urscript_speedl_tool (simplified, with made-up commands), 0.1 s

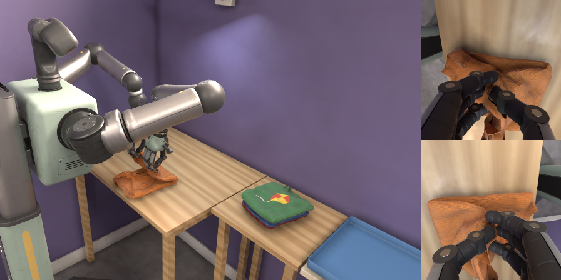R -189 676 1140, -15 99 -3, -71 -12 -70, 0, tips 0 -4 142, 23 3 144, 0 13 147, -23 2 144. L -285 676 1245, -4 99 -14, 72 13 68, 0, tips 0 6 144, 23 0 144, 0 -12 148, -23 -1 144. Base. Camera 788, 3 43 90, 100 -6 0

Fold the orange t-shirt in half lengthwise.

right: speedl(in_tool([0.002, 0.058, 0.072, -0.10, -0.01, 0.01]), a=5)
right: rq_move(255)
right: set_thumb([0.000, 0.000, 0.000])
right: set_index([0.000, 0.000, 0.000])
right: set_middle([0.000, 0.000, 0.000])
right: set_ring([0.000, 0.000, 0.000])
left: speedl(in_tool([0.003, -0.054, 0.077, 0.05, -0.03, -0.02]), a=5)
left: rq_move(255)
left: set_thumb([0.000, 0.000, 0.000])
left: set_index([0.000, 0.000, 0.000])
left: set_middle([0.000, 0.000, 0.000])
left: set_ring([0.000, 0.000, 0.000])
set_base([0.000, 0.000, 0.00])
